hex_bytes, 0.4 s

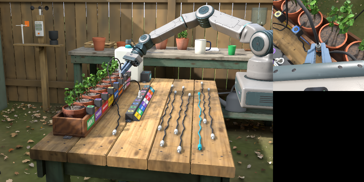R -77 346 1749, -59 69 -41, -58 -1 82, 12. Base. Camera 487, 0 25 97, 100 -1 0

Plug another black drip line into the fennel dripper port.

7257F98C17FD7B27F8FFF800800800
